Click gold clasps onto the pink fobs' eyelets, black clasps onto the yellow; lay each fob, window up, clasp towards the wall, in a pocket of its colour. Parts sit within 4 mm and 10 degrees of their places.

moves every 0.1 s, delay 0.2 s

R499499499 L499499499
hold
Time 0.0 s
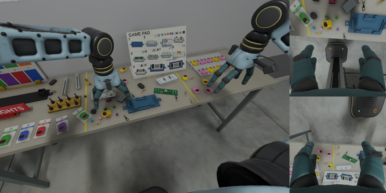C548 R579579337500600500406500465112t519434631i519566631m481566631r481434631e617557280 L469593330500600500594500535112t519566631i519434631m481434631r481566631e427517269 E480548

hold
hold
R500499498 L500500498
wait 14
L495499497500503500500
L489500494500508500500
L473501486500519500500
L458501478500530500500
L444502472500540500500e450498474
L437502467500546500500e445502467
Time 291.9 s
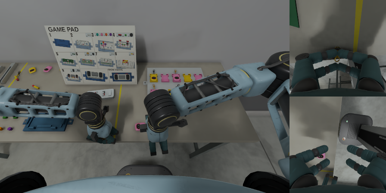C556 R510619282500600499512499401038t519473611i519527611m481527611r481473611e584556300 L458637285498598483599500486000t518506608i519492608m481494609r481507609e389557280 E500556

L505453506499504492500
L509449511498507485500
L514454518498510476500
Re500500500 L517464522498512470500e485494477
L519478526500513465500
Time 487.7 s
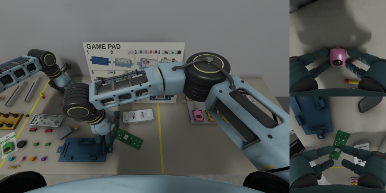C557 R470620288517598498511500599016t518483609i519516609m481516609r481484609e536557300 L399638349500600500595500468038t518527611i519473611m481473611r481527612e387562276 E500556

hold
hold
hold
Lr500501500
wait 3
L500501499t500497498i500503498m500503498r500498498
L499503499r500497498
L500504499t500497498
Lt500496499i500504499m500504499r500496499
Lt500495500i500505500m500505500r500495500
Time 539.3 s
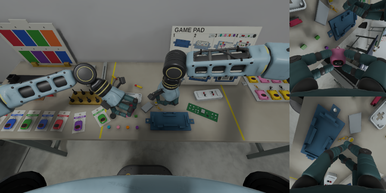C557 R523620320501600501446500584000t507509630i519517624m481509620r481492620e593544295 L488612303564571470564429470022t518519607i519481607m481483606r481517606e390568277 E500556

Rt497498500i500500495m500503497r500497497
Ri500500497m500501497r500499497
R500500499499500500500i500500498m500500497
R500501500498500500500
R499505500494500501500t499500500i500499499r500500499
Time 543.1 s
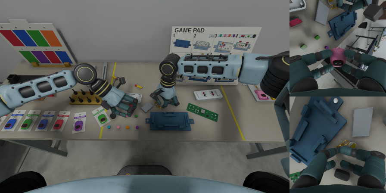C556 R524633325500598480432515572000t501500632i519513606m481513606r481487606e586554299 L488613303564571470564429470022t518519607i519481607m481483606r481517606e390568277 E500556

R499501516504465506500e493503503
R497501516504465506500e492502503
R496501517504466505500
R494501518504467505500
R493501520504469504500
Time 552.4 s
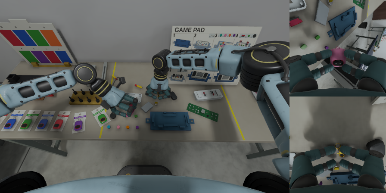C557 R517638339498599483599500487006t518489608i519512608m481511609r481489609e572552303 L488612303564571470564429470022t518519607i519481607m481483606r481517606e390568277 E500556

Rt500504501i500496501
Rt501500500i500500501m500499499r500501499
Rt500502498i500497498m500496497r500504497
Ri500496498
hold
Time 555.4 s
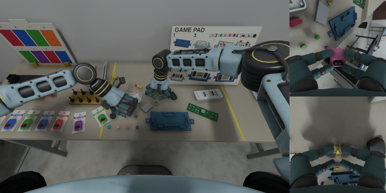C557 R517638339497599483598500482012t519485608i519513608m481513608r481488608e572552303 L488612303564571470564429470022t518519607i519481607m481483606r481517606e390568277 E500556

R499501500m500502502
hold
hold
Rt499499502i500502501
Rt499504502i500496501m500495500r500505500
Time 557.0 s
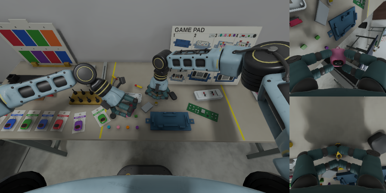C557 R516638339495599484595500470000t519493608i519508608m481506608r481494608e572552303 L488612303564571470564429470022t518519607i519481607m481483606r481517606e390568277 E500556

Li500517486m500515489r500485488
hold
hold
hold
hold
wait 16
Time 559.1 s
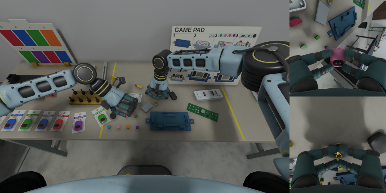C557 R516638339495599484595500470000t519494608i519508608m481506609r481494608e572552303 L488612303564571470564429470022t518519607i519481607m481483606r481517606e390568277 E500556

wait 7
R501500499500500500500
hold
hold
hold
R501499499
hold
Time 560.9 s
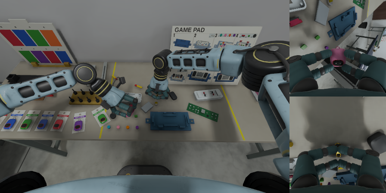C557 R516638339495599484595500470000t519493609i519507609m481506609r481494608e573552303 L488612303564571470564429470022t518520608i519482607m481484606r481513603e390568277 E500556

Rt500497500i500504500m500504500r500496500
Rt500491500i500509500m500509500r500491500
Rt500491500m500509500r500491500
Rm500506500 Lr500495499
Rt500496500i500504500r500497500
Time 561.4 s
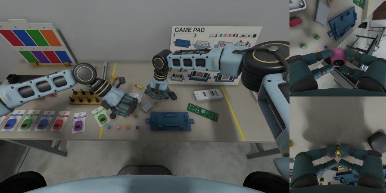C557 R516638339495599484595500470008t519488608i519512609m481512609r481488609e572552303 L488612303564571470564429470022t518520607i519482607m481484606r481511602e390568277 E500556

Rt500497500i500502500
Rt500498501 Li500517485r500496500
Rt500500501
Rt500501501
hold
Lt500487490m500513489r500497501
hold
hold
Lr500497503
R501499499
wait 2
Li500517484m500514488r500499504
Rt500501500
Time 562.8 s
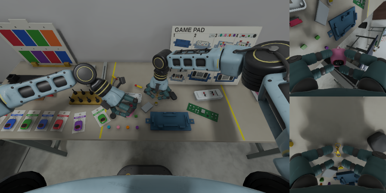C557 R516638339495599484595500470017t519483609i519517609m481516609r481484609e573552303 L488612303564571470564429470022t518520607i519482607m481485606r481510602e390568277 E500556

hold
Rt500500499
Rt500499500 Lt500487489r500500505
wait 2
L500500499500499502500
L500499501501498506500i500517483r500501506
R500498499500502501500 L497499510502495513500
R499498499500504501500 L494498521502492521500
R498499499500508500500 L489498536504488528500r500502507
R497499500500511500500 L485498549505486532500t500487489i500518483m500506496r500503508
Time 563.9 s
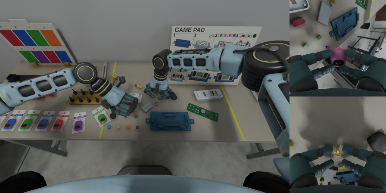C557 R516637339495599484595500469018t519483609i519517609m481516609r481484609e573552303 L488612304560575472569433471022t518520607i519482607m481485606r481510602e390567278 E500556

R497500500500511500500 L482498557507484533500
R498499500500508500500 L481498561509483533500
R499499499500505500500 L480498562511483531500t500486488m500504495r500505507e538476529
R500499499 L480499562511484528500t500486491i500514492m500510493r500488490
L479502562509488521500t500488493i500509497m500512493r500484485
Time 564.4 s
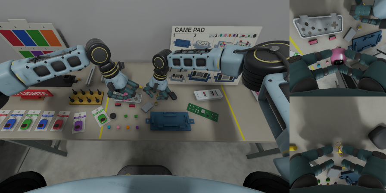C557 R515637339493599485590500457018t519483609i519517609m481516609r481484609e573552303 L481613325527595486594471484013t518517607i519488603m481492603r481509605e402559291 E500556

L480506558506493514500t500490494i500508498m500509497r500483485
L485507540t500499505i500497510m500497510r500499504
L492505520t500499505i500498509m500498509r500499504
Lt500498502i500499507m500499507r500497502
Lt500498498i500500502m500500501r500497498
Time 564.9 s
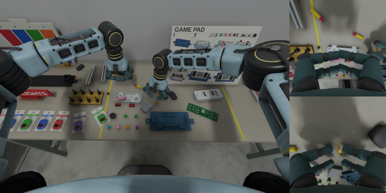C557 R515637339493599485589500455018t519483609i519517609m481516609r481484609e573552302 L472614351500600498600500499000t518508608i519496604m481496604r481507608e416554299 E500556

L500500499501500500500t500497497m500502499r500496497
Li500501500
L500499499500500500500t500497498
L500499498500502500500t500500499i500497502m500499500r500500499
L500499497500506500500t500510502i500487505m500489503r500510502
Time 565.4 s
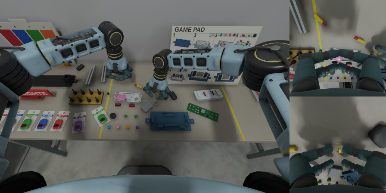C557 R515637339493599485589500455018t519483609i519517609m481516609r481484609e573552302 L471615352499600500600501499000t519508610i519496607m481494608r481507610e416554299 E500556

L499499494500517500500t500519503i500477506m500479504r500519503
L497500490500530500500t500519503i500478505m500479504r500520503
L496500486500541500500t500512501i500485502
L495500484500549499500
L495499483499553499500m500497500e489498495
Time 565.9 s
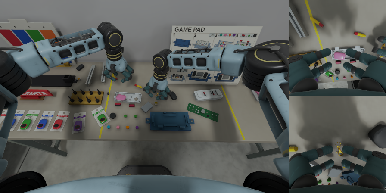C557 R515637339493599485589500455018t519483609i519517609m481516609r481484609e573552302 L471615349499600500597501475034t519526613i519476613m481476612r481523613e415554298 E500556

L495499482499555499500e489497495
L495499482500555500500e488496494
L495500482500555500500
L495502482500555500500
L495505483499554500500
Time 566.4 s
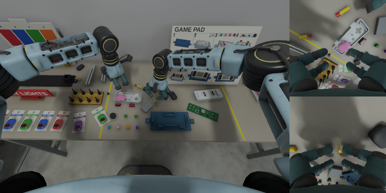C557 R515637339493599485589500455018t519483609i519517609m481516609r481484609e573552302 L468615342500600500551500414041t519528613i519471613m481471613r481528613e409554296 E500556

L496509485499548500500
L497513487499539500500
L498514491500526500500
L499512495500514500500
L500508497
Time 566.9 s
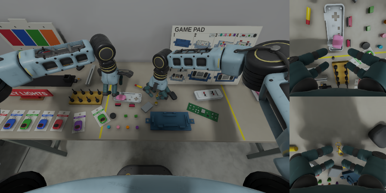C557 R515637339493599485589500455018t519483609i519517609m481516609r481484609e573552303 L467618336500600500483500401041t519528613i519471613m481471613r481528613e404555293 E500556

L500505498
hold
L500500499
hold
hold
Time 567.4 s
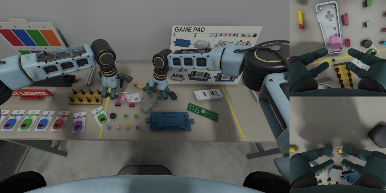C557 R515637339493599485589500455018t519483609i519517609m481516609r481484609e573552303 L466621336500600500475500403041t519528613i519471613m481471613r481528613e404557292 E500556

hold
L502499499499500499500t500497497i500503497m500503497r500498497
L503500499497500498500
L508501500493499496500r500498497
L512503501489498493500t500498499i500503499m500503499r500497499e512504507
L515508501486497492500t500494497i500509496m500509496r500491496
L515514501486497492500t500498498i500504498m500504498r500496498
L511519500489498494500t500501500i500499500m500499500r500501500
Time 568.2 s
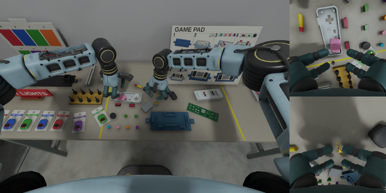C557 R515637339493599485589500455018t519483609i519517609m481516609r481484609e573552303 L468622336504600493476494403035t519525610i519475610m481475610r481526610e406558294 E500556

L507520499493498496500
L504518499
L502514499499500499500
L501509499
hold
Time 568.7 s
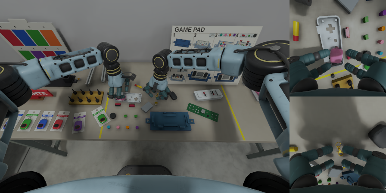C557 R515637339493599485589500455018t519483609i519517609m481516609r481484609e573552302 L473629336513597478478481404032t519524609i519476609m481476609r481524609e411563296 E500556

hold
L500500499
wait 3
Lt500498499i500502499m500502499r500498499
Lt500497499i500504498m500504498r500496498
L500501499t500499500i500502499m500502499r500498499
L500504499i500500501m500500501r500500501
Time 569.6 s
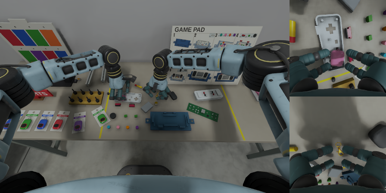C557 R515637339493599485589500455018t519483609i519517609m481516609r481484609e573552302 L473631336513597478477481404031t519524609i519476609m481476609r481524609e412564296 E500556

L500507499r500501501
L499509499i500499501m500499501
L499509499
L500507499
hold
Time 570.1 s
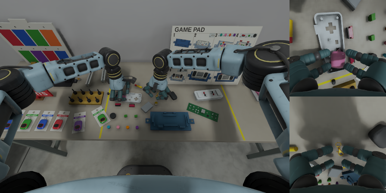C557 R515637339493599485589500455018t519483609i519517609m481516609r481484609e573552302 L473634336513597478478481404030t519523609i519477609m481477609r481523609e412565296 E500556

hold
hold
Lt500495500i500505500r500495500
Lr500500501
Lt500495500i500505500
L500500499t500495500i500505500
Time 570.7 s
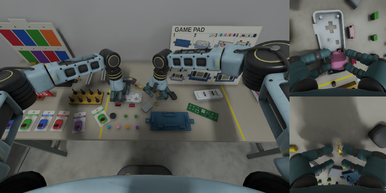C557 R515637339493599485589500455018t519483609i519517609m481516609r481484609e573552303 L473635336513597478478481404024t519520609i519480609m481477609r481522609e412566296 E500556

Lt500495500i500505500r500501500
Lt500495500i500505500
Lt500495500i500505500
Lt500495500i500505500
Lt500495500i500505500
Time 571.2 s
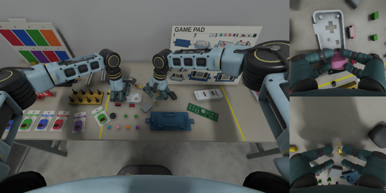C557 R515637339493599485589500455018t519483609i519517609m481516609r481484609e573552303 L473635336513597478478481404011t519513609i519486609m481477609r481522608e412566296 E500556

Lt500495500i500500499
Lt500495500
Lt500499499i500503498m500503498r500498499
Lt500499498i500506497m500505497r500496498
L500500499t500499498m500506497r500495498
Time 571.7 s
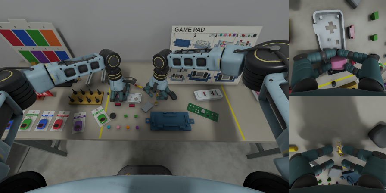C557 R515637339493599485589500455018t519483609i519517609m481516609r481484609e573552303 L473635336513597478477481404001t519506609i519489609m481477609r481522608e412566296 E500556

Lm500505499
Li500503499m500504499
hold
Li500503499
Lt500498499m500504499r500495498
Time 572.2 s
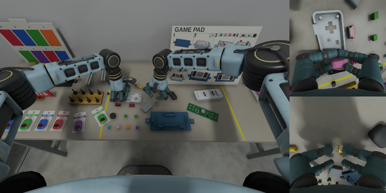C557 R515637339493599485589500455018t519483609i519517609m481516609r481484609e573552303 L473635336513597478477481404000t519506608i519493607m481481607r481521608e412566296 E500556

Li500504498r500494498
Li500504497m500505498r500493497
Lt500497498i500505497m500506498r500492497
L500500499i500505496m500506497r500492496
Li500506496m500507497r500491496
Lt500497497m500508496r500490495
Li500506496
Li500506495m500509495r500489494
Lt500499498i500502497m500506497r500493496
Lt500502500i500498500m500501500r500498499
Lt500502501i500497501
L501501499
Li500499500m500502500r500496499
Lt500497498i500505497m500506497r500492496
Lt500494495i500509493m500510494r500488493
Lt500494496
L500501499t500498499i500503498m500507497r500491496
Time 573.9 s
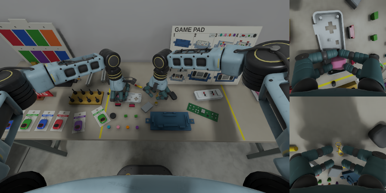C557 R515637339493599485589500455018t519483609i519517609m481516609r481484609e573552303 L473635336513597478478481404000t519508608i519493607m481481608r481521609e412566296 E500556

Lt500502502i500498502m500501500r500497499
Li500497502
hold
Lt500500499i500500499m500502500r500496499
Lt500497497i500505496m500506497r500491496
Lt500494496i500509494m500510495r500488493
hold
Lt500498500i500503499m500506498r500492496
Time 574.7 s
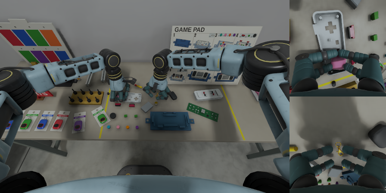C557 R515637339493599485589500455018t519483609i519517609m481516609r481484609e573552303 L473635336513597478478481404000t519507607i519494606m481481607r481521609e412566296 E500556

Lt500502501i500497502m500501500r500497499
Lt500502501
hold
Lt500500499i500500499m500502500r500496499
Lt500496497i500505496m500507497r500492495
Lt500494496i500509494m500510495r500488493
hold
Lt500498500i500503499m500506498r500492496
Lt500502502i500498502m500501501r500497499
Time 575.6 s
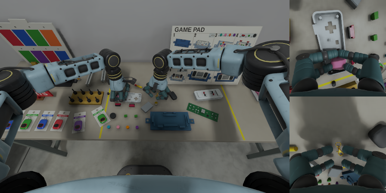C557 R515637339493599485589500455018t519483609i519517609m481516609r481484609e573552303 L473635336513597478478481404000t519506606i519495606m481481607r481521609e412566296 E500556

Li500497501
hold
Lt500500499i500500499m500502499r500496498
Lt500497497i500505496m500507497r500492495
Lt500494496i500509494m500510495r500488493
Lm500510495
Lt500498499i500503499m500506497r500492496
Lt500502501i500498502m500501500r500497499
L500500499i500497501
L500498499t500502501i500498501
L500494499t500499500i500500499m500502500r500496499
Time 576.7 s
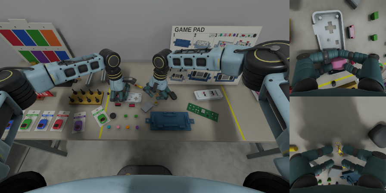C557 R515637339493599485589500455018t519483609i519517609m481516609r481484609e573552303 L473635336513597478478481404000t519507607i519494607m481481607r481521609e412566296 E500556

L500490499t500497498i500505497m500507497r500492496
L501488499t500494496i500509494m500511494r500488493
L500489499
L500492499t500498499i500503498m500507496r500493496
L500495499t500502501i500497502m500501499r500498499
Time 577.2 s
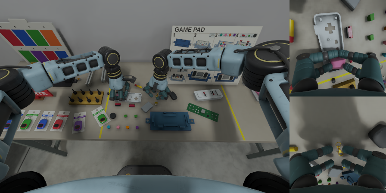C557 R515637339493599485589500455018t519483609i519517609m481516609r481484609e573552302 L473632336513597478478481404000t519506607i519495606m481480608r481520609e411564296 E500556

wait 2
Li500500499m500503499r500497499
Lt500496497i500505496m500507496r500492495
Lt500494496i500509494m500511494r500489493
Li500508495
Lt500499499i500502499m500507496r500493496
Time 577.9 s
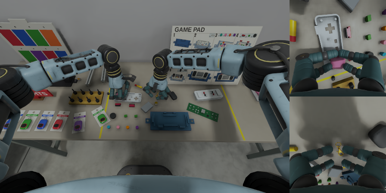C557 R515637339493599485589500455018t519483609i519517609m481516609r481484609e573552302 L473631336513597478478481404000t519507607i519494606m481480608r481520609e411564296 E500556

Lt500502501i500497502m500501499r500499499
hold
L500499501t500501501
L499499506500498501500i500501500m500503499r500497499
L498499517500491503500t500496498i500505497m500507496r500492496
L496499528501482505500t500494496i500509494m500511494r500489494
L495499538501469508500t500494496r500489493
L494499544502458511500t500498499i500503498m500507497r500493496
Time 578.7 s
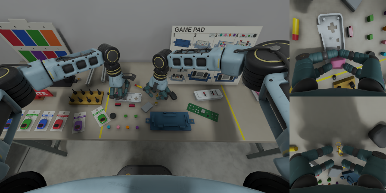C557 R515637339493599485589500455018t519483609i519517609m481516609r481484609e573552303 L472631340512597478483480403000t519507607i519494607m481480608r481520609e414564297 E500556

L494499545502450512500t500502501i500497501m500502499r500498499e532495512
L494499543503447513500r500499499e534493511
L495499532504445512500
L497499520505445511500i500501500m500503499r500497499
L498499510506444509500t500496498i500505497m500507496r500492496
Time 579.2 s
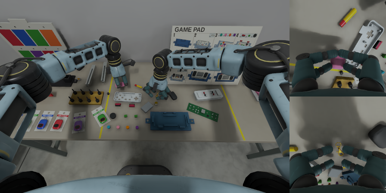C557 R515637339493599485589500455018t519483609i519517609m481516609r481484609e573552302 L470631358508599486548484414000t519508608i519493607m481480608r481520609e426562301 E500556

L499499503506445508500t500494496i500509494m500511493r500489493
L500502499506448506500r500489493
L500505498506452505500t500498499i500503498m500507496r500493496e495499499
L501510498504464503500t500502501i500497501m500502499r500498499e500501500
L500513499503476502500m500501499
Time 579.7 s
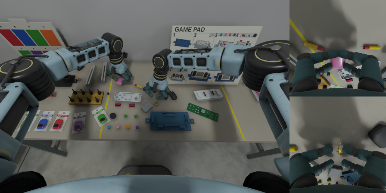C557 R515637339493599485589500455018t519483609i519517609m481516609r481484609e573551302 L469631362503600497595497467000t519506607i519495606m481480608r481520609e425561301 E500556

L500514499
L500511499501495500500i500501500m500503499r500497499
L500507498t500497498i500505497m500508496r500493496
Lt500494495i500509494m500511493r500489493
Lt500494496
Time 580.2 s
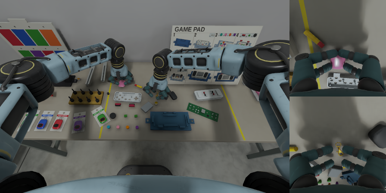C557 R515637339493599485589500455018t519483609i519517609m481516609r481484609e573551302 L469636362500600501600500502000t519508608i519493607m481480608r481520609e425563301 E500556

L500501499t500498499i500503498m500507496r500493496
Lt500502501i500497502m500502499r500498499
Lt500502501r500499499
hold
Lt500499500i500501500m500503499r500497499
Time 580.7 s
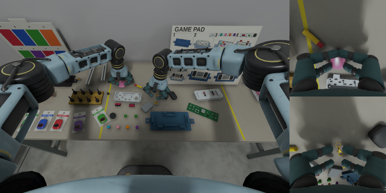C557 R515637339493599485589500455018t519483609i519517609m481516609r481484609e573551303 L469636362500600502600500503000t519507607i519494606m481480608r481520608e425563301 E500556

Lt500500501i500500499r500497499
Lt500507502i500493502m500499501r500501501
Lt500516504i500483504m500495503r500505503
Lt500518503i500480504m500493503r500507503
Lt500514502i500484503m500492504r500507504
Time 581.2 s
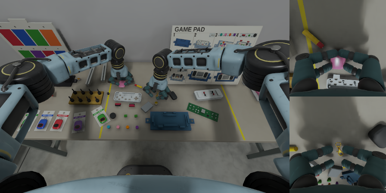C557 R515637339493599485589500455018t519483609i519517609m481516609r481484609e573551303 L469637362500600502600500502001t519509608i519492607m481480608r481520608e425563301 E500556

Lt500507500i500492501m500493502r500506502
Lt500502500m500497501r500502501
Lm500499500
Lm500501500
Lm500501500
Lm500501500
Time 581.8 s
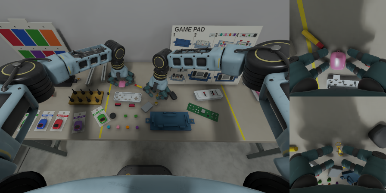C557 R515637339493599485589500455018t519483609i519517609m481516609r481484609e573551302 L469637362500600502600500502038t519527611i519473611m481473612r481528612e425563301 E500556

Lm500500499
Lm500499500
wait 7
L500496499
L500490499
L500483498
L500478496
L500477492
L500482488
L500488486
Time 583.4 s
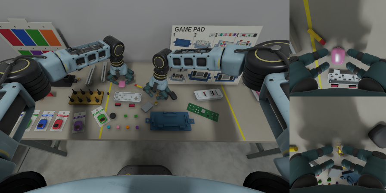C557 R515637339493599485589500455018t519483609i519517609m481516609r481484609e573551302 L469630361500600502600500502038t519527611i519473611m481473612r481528612e422560301 E500556

L500495488
L500498491
hold
hold
hold
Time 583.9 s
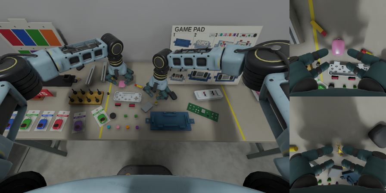C557 R515637339493599485589500455018t519483609i519517609m481516609r481484609e573551302 L469628357500600502600500502038t519527611i519473611m481473612r481528612e418559300 E500556

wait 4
R500497499 L500497499
R500493499 L501493497
R500490499 L504485491
R501488499 L508479481
R501491499 L516479463499501501500e490489497
R501494499t500495500i500505500m500506500r500494500 L524484447499502501500e490490497
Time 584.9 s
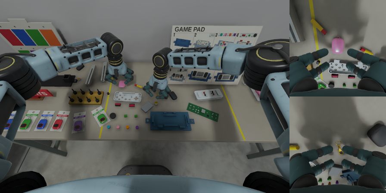C557 R515635339492599485589500455018t519483609i519517609m481516609r481484609e573551302 L469626356500600502600500502038t519527611i519473611m481473612r481528612e418558299 E500556

R500495499 L529491436498503501500e490493496
R500491499 L529496434e495498498
R501478498500499500500 L524500446498502500500e498501499
R503466497501496500500 L517503461e500501500
R510455494502486502500 L510503478e503504501
